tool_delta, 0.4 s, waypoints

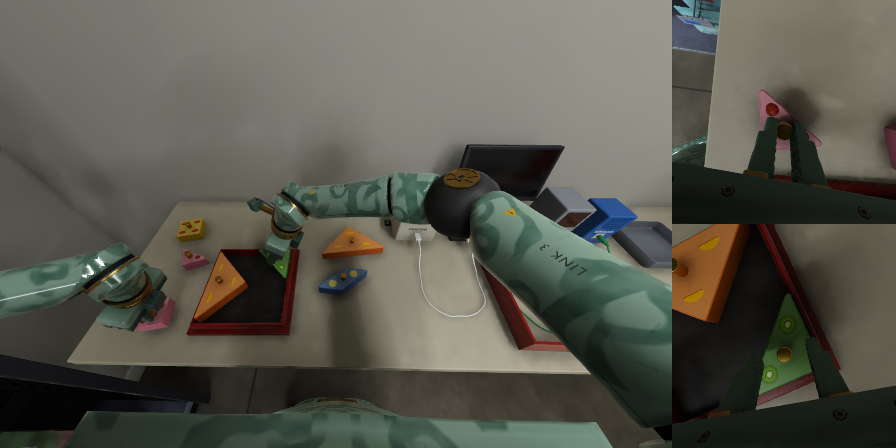R -161 501 342, -38 92 9, 22 -1 98, 43. L -422 515 186, -31 95 3, 9 -1 100, 15. Base. Head 1 49. Camera 1428, 0 75 66, 100 0 0

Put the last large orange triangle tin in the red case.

R462534433501499499501 L494522429495499516485 E499499
